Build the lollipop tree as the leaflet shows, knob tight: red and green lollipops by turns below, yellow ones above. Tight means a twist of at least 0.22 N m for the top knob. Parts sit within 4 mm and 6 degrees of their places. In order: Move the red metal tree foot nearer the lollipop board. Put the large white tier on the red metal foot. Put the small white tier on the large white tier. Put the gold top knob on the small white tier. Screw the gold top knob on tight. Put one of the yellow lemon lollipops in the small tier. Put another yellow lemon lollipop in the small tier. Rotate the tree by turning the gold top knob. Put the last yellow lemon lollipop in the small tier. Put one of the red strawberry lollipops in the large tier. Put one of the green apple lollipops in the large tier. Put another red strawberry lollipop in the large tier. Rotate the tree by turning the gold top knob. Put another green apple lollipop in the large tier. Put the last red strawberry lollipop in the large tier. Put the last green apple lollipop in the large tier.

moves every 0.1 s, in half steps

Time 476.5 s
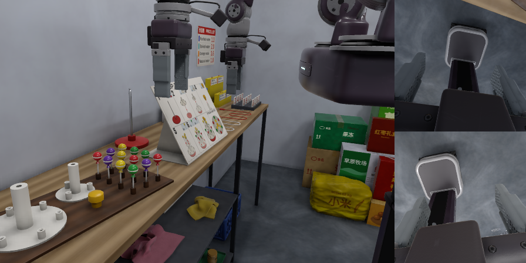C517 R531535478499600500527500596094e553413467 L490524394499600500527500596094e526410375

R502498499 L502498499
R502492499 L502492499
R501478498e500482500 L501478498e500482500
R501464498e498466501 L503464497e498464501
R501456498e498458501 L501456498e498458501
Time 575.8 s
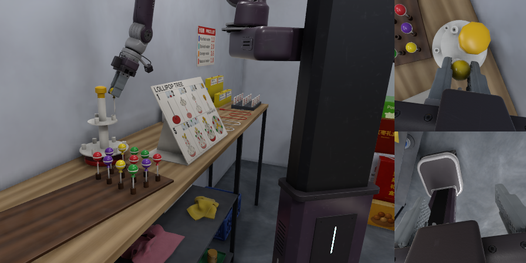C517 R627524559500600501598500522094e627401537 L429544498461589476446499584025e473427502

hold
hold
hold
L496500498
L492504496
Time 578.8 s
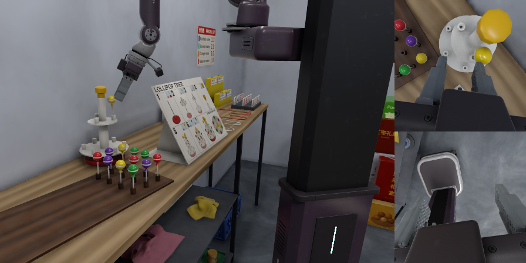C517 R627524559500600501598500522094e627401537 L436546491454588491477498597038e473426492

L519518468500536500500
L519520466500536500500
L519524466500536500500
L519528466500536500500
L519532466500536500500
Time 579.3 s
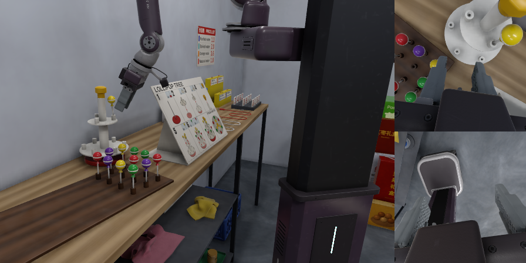C517 R627524559500600501598500522094e627401537 L440553482453588506512499599038e469433478

Re500500498 L521536468500536500500e475540436
L521540468500536500500
L521544466500536500500
L521544466502534500500
L521542466502534502500
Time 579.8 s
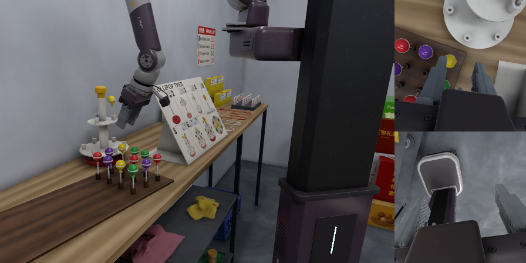C517 R627524559500600501598500522094e627401537 L445565473459588522545499589038e464445459

L519544468500534502500
L506544482500522500500
L496538498500510500500
L496522504
L500506502498500500500
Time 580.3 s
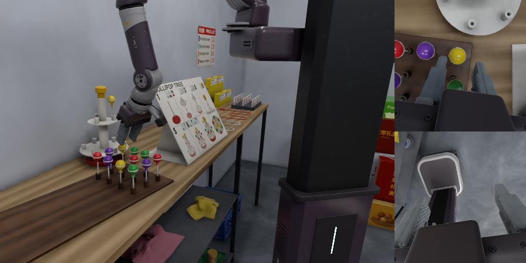C517 R627524559500600501598500522094e627401537 L446576469463588529560499580038e463456451

L502498500
hold
L502500500
L494510500
L488522500
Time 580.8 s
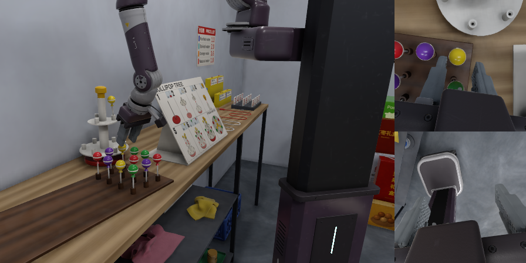C517 R627524559500600501598500522094e627401537 L446576469463588528560500580038e463457451

L488526502
L488526506
L490524508
L494520506
L498512504
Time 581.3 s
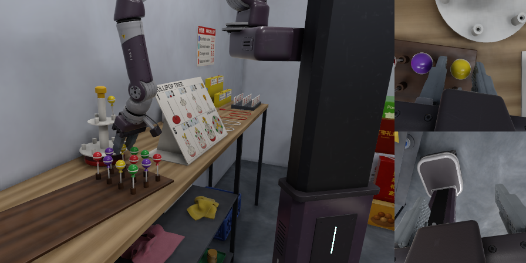C517 R627524559500600501598500522094e627401537 L442584470463588528560500580038e462464453

hold
hold
L502496498500500500462
hold
L502498500
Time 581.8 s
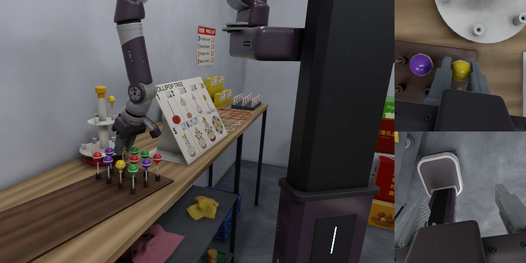C517 R627524559500600501598500522094e627401537 L442585470463588528560500580025e462465453

hold
L502494500
L502476500
L502454500
L502436500
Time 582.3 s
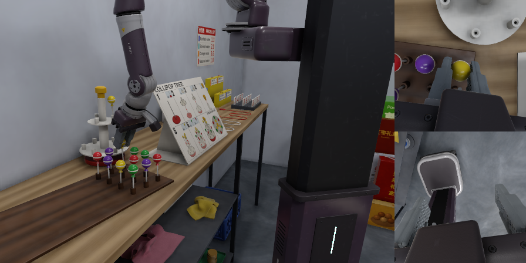C517 R627524559500600501598500522094e627401537 L442578470463588528560500580025e462460454

L502424500
L496416502502508500500
L490414506502516502500
L482430510502524502500
L476448512502532500500
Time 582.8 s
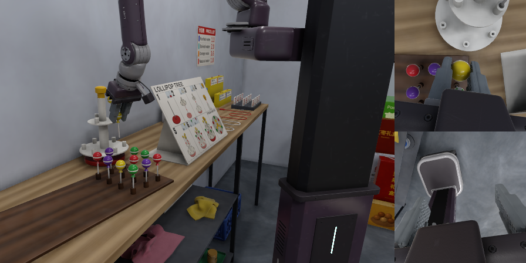C517 R627524559500600501598500522094e627401537 L438558472466588533571500571025e465439454

L472462512504536500500
L470468511504536502500
L472470510502536502500
L472468510502536502500
L474470512502536502500
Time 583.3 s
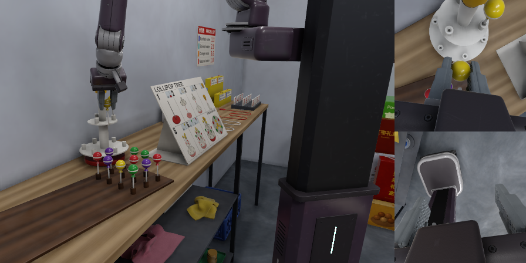C517 R627524559500600501598500522094e627401537 L430549475479587545590500543025e464433453

L474470512502536502500
L474470510502536504500
L474472512502536502500
L472476518502534502500
L472482522502530502500
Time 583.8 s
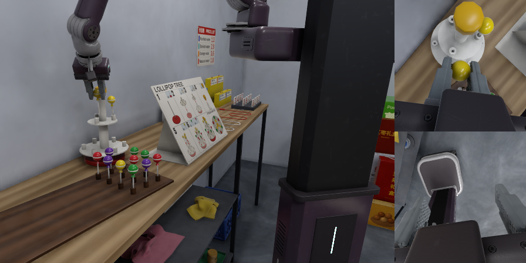C517 R627524559500600501598500522094e627401537 L422542479493586550599502510025e462433455

L475498530502518502500
L479510534
L490510522500502500500
L498502506500500500500
hold
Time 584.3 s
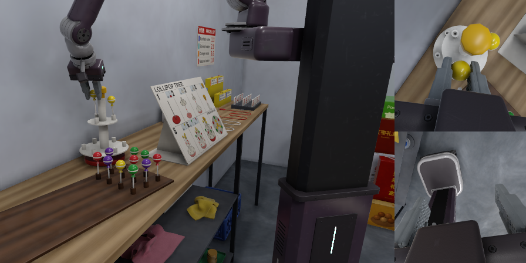C517 R627524559500600501598500522094e628401537 L418544485496586551600502505025e460438459

hold
hold
hold
L502500502498500502500
L504504504
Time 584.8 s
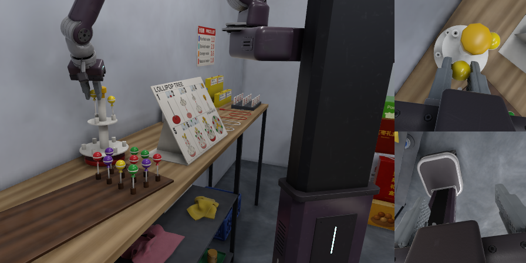C517 R627524559500600501598500522094e627401537 L418544485496586550600502505025e460437460

L504506502
L504510500
L502516500
L502520500
L502520500
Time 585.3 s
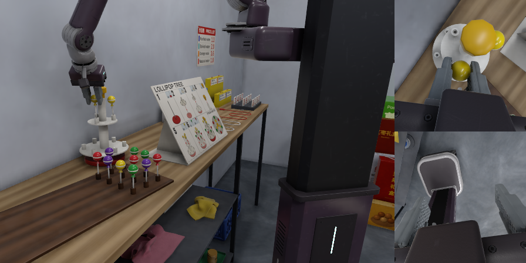C517 R627524559500600501598500522094e627401537 L418549485496586550600502505025e459441460

L502518498
L504512498
hold
hold
L502498500498500500513
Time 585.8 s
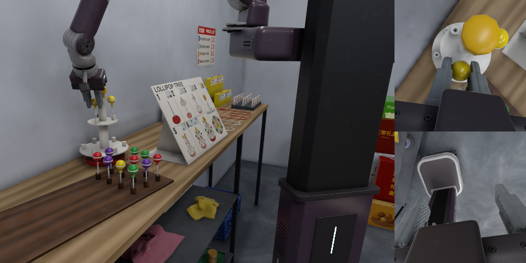C517 R627524559500600501598500522094e628401537 L418551485495586550600503505025e458443460

hold
hold
L502498498
L502486494
L504466484
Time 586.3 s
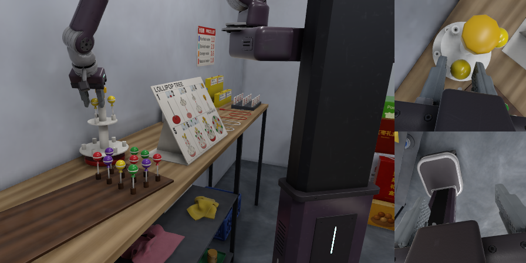C517 R627524559500600501598500522094e627401537 L418549484495587550600503505038e459442460

L504450482500496500512
L502444486500486500500
L500448494500476500500
L498456504500470500500
L500464510500466498500
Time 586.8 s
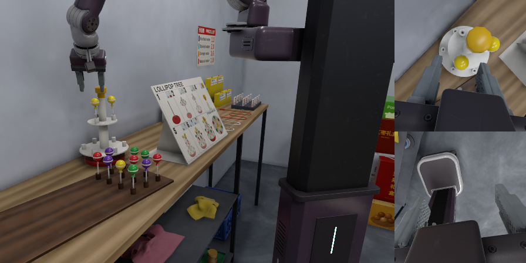C517 R627524559500600501598500522094e628401537 L417536483485587548597503525050e464429459

L500466510500464498500
L498466510500464500500
L500466508500464500500
L500466508500464500500
L500466508500466500500
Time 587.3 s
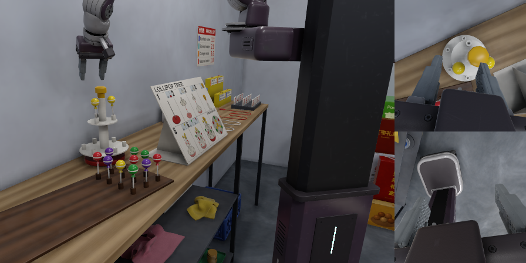C517 R627524559500600501598500522094e627401537 L417528485471587541584503554050e469418464

L500466508500466500500
L500466508500464500500
L502466508500464500500
L502466508500464500500
L502466508500466500500
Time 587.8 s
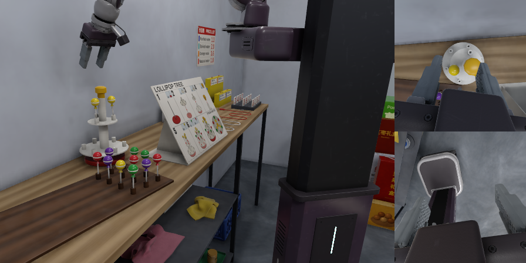C517 R627524559500600501598500522094e627401537 L416518488458586527558503582050e476410470

L502466506500466500500
L502466506500464500500
L502466506498464500500
L502466506498466500500
L502466506500466500500
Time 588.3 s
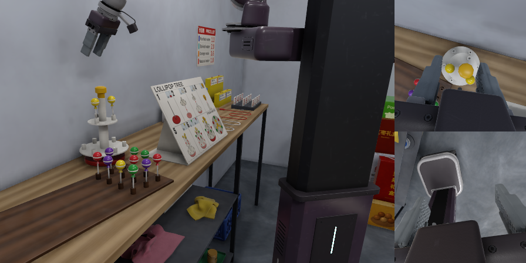C517 R627524559500600501598500522094e627401537 L416509490451587511527503596050e484403476

L504474506500474500500
L504488502500488500500
hold
hold
hold
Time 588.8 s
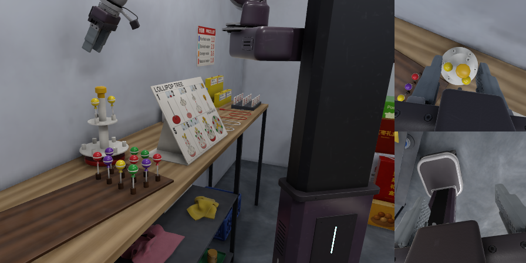C517 R627524559500600501598500522094e627401537 L416507491450587507518503598050e487402478

hold
L500498496500498500500
L494506490500486498500
L486520480502466492500
L482536472506446486500e466534507
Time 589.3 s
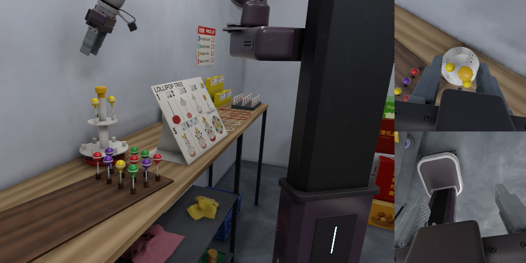C517 R627524559500600501598500522094e627401537 L414510488454589499500501600050e484404479

Re500502494 L486552472510430480500e460550509
Re500500500 L500564482514420472500e454558513
Re500498506 L518570500519418466500e452562513
L532568525521424464500e456562515
Re500500504 L535558541523436466500e464558511
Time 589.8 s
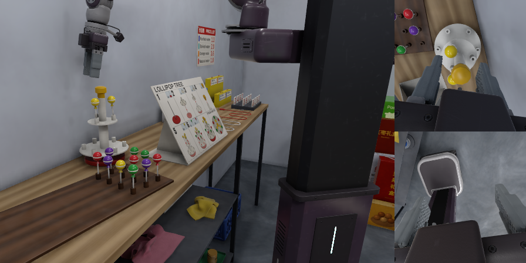C517 R627524559500600501598500522094e627401537 L416529488487599492433497574050e472420482

L531542543520452472500e474546508
Re500500502 L521524530514470482500e484532504
L512508514508486492500
hold
hold
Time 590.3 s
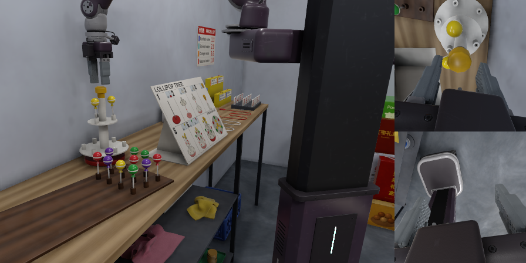C517 R627524559500600501598500522094e628401537 L420534494500600500419500559050e468427484

hold
L502500498
L502518500500498500500
L502536500500496500500
L502540498
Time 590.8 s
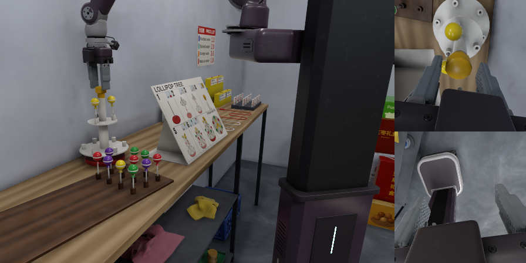C517 R627524559500600501598500522094e627401537 L420539494500600500418501558050e466430484

L504538498
L504522498
hold
hold
L502496498502500500460
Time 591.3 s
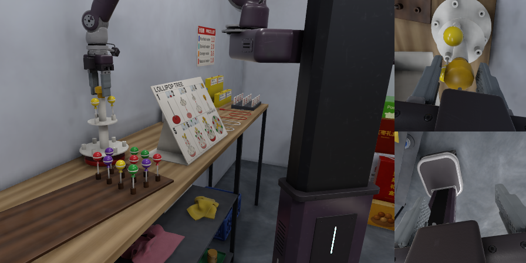C517 R627524559500600501598500522094e627401537 L420543494500600500418500558050e465434484

L502498498502500500460
L502498498500500500462
L500498500
L500496500
L500488500
L500480498500502500500
L502478494500512500500
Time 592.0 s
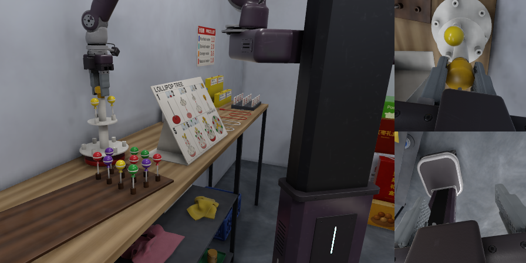C517 R627524559500600501598500522094e627401537 L420543494501600500419500558036e465433484

L504478490500522502500
L506478492500528502500
L506478496500532500500
L506482498500546500500
L504484500502562500500
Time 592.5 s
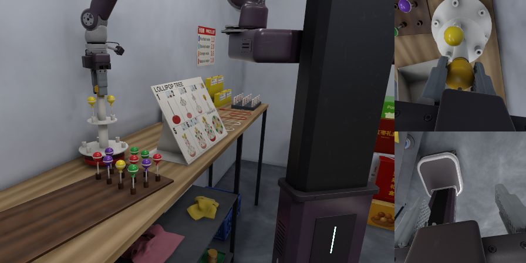C517 R627524559500600501598500522094e628401537 L420542493501600500441501581036e465432483

L502472500502578502500
L502472498500592502500
L504478496500598500500
L506484496500596500500
L504484498500596500500
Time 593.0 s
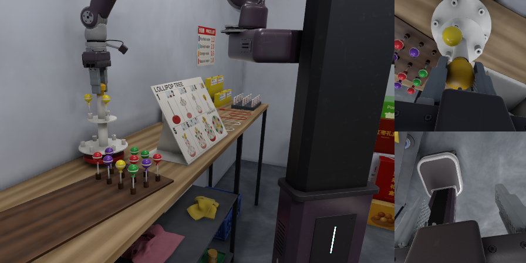C517 R627524559500600501598500522094e628401537 L420541493501600500525500597036e466431483

L504484498500596500500
L504484498500596502500
L504484498500596502500
L504484498500596502500
L504484498500594500500
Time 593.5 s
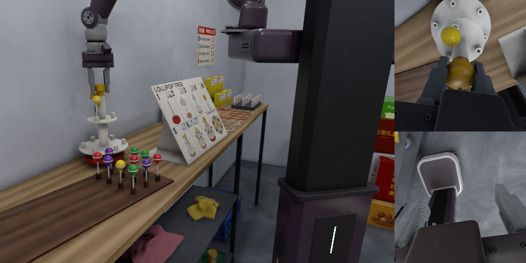C517 R627524559500600501598500522094e628401537 L420541493500600500594500535036e466431484

L504482496500578500500
L504484496500558500500
L504484498500540502500
L506486498500528502500
L506490498502516500500
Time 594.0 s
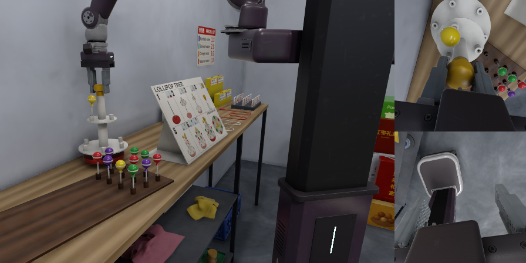C517 R627524559500600501598500522094e628401537 L420541493499600499598500481036e466431484

L506510498502508498514
hold
L508498496
hold
L502498498
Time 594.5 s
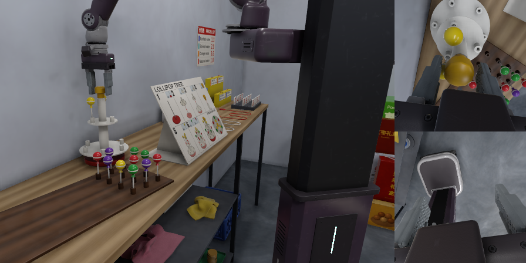C517 R628524559500600501598500522094e628401537 L420543493500600500597500478050e465433483

L502476500
L504454498
L506444498
L504446498
L504468498
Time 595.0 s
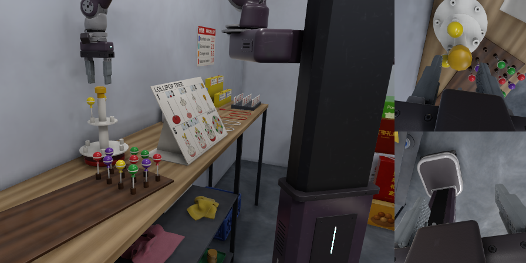C517 R627524559500600501598500522094e628401537 L420532493500600500597500478050e469426483

L502490498
hold
hold
L512496484
L523496468
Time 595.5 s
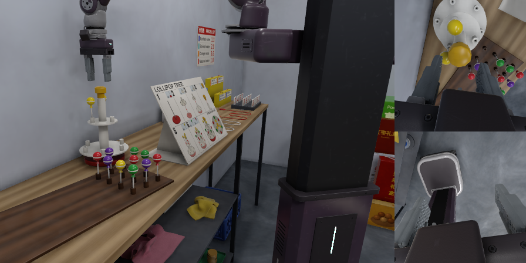C517 R627524559500600501598500522094e627401537 L421531492501600500597499478050e469425482

L531496457
L535496449
L531498455
L523498466
L514498482
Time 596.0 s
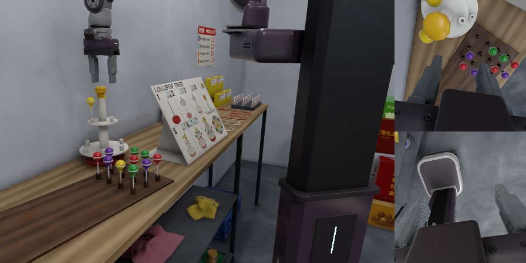C517 R627524559500600501598500522094e627401537 L428531481500600500598500478050e472420476

hold
hold
hold
L502502498500494502500
L502514496502480504500
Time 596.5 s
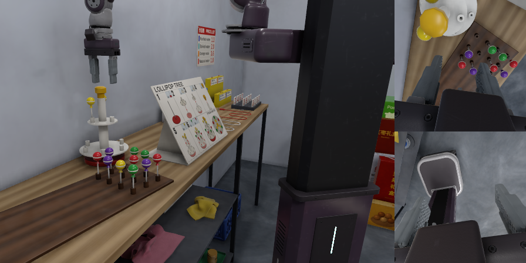C517 R627524559500600501598500522094e627401537 L428531480500600500598500480050e472420475

L500530492504460506500
L500548488506440508500
L502562480508422510500
L504570472510406514500
Re500500502 L511576460510392516500e474544478
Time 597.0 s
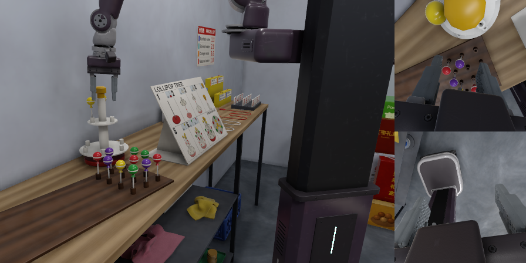C517 R627524559500600501598500522094e627401537 L428546476490599504591507541050e468428472

L517578446510382518500
L525578434508376520500
L537572425506374522500e484558474
Re500498496 L549562417504376524500e486556472
L557552417502386526500e488554474
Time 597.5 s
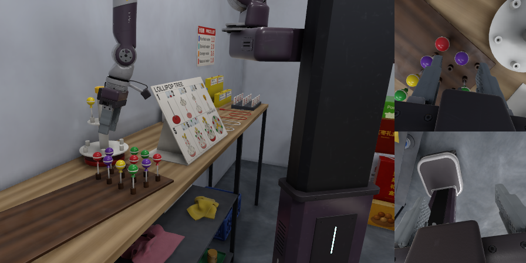C517 R627524559500600501598500522094e627401537 L434565460475596492508510599050e463443464

L561542419500398526500
L559530427496412526500
L555518439494428522500
L545510455496446518500
L531506471496466512500e496520492
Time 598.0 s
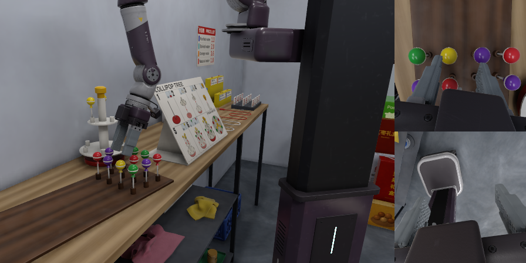C517 R627524559500600501598500522094e627401537 L450575440470590467427501568050e463455459

Re500498498 L516502486496484506500e492512498
L506498496
hold
hold
hold
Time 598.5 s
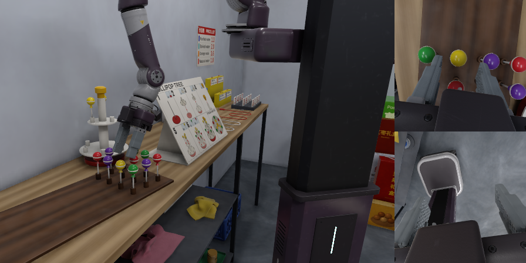C517 R627524559500600501598500522094e627401537 L451576438471588463422500563050e462456459

L502512496
L502526492
L498528490
L496526490
L496524490
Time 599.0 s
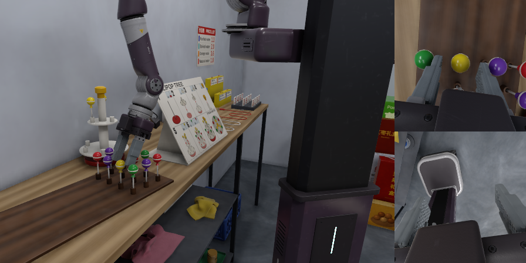C517 R627524559500600501598500522094e627401537 L451582436471588463422500563050e461462457

L494520490
L498510494
hold
L502498500
L502498500502500500460
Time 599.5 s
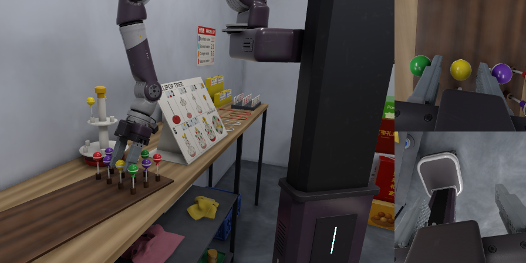C517 R627524559500600501598500522094e627401537 L450585435471588463422500563050e461465456

L502498500502500500460
L502498500500500500460
L502498500500500500490
L502496500500500500490
L502476500500500500490
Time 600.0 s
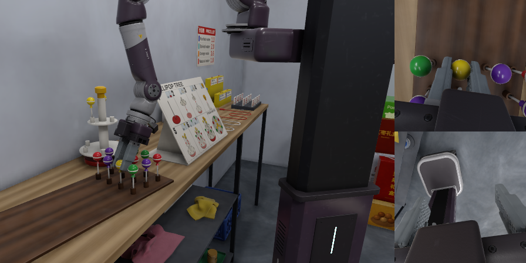C517 R627524559500600501598500522094e627401537 L450585435471589464422500563025e462465455

L502452500
L502434500
L502422500500502500500
L498414510500508500500
L494416522498514500500
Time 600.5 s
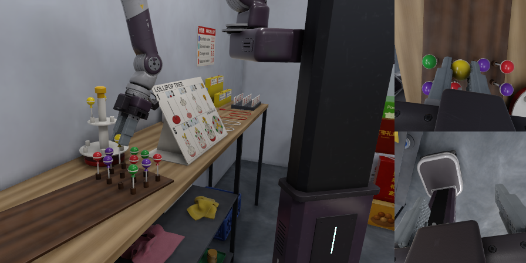C517 R627524559500600501598500522094e627401537 L449564437469588465425500566025e464446456

L489436536498524500500
L485458548500532500500
L483472554500536500500
L483476554500538500500
L485476554500538500500
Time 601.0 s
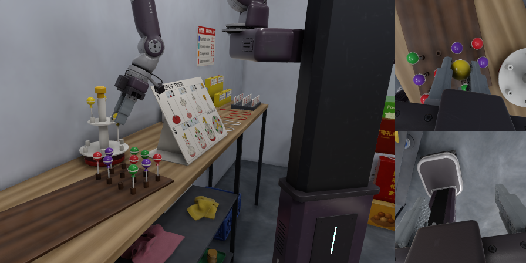C517 R627524559500600501598500522094e627401537 L445555449461588474446501584025e467435464

L485476554500536500500
L485476556500538500500
L485476556502538500500
L485478554502536500500
L485476554500538500500
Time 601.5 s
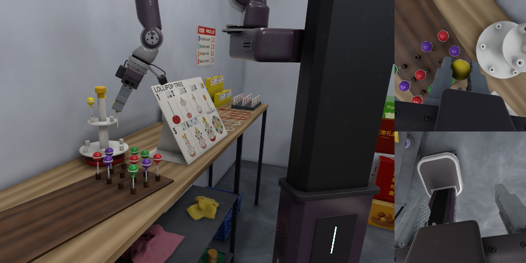C517 R627524559500600501598500522094e627401537 L441548466454588490482502598025e469429471

L487476556500538500500
L487476556502538500500
L487476556502538500500
L485478556500536500500
L481482556500534500500
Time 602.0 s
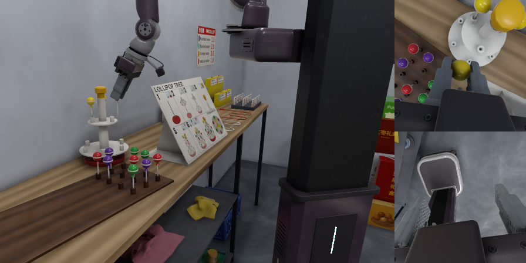C517 R627524559500600501598500522094e627401537 L436542482453588506517503599025e472423476

L477490554502530500500
L473502546502518500500
L471512534
L482510518
hold
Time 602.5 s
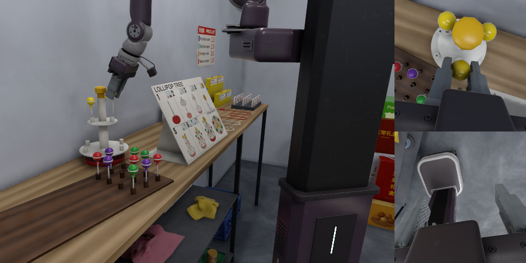C517 R627524559500600501598500522094e627401537 L430544491455588511528502596025e471425481

hold
hold
hold
L496500500498502500500
L490504502498502498500
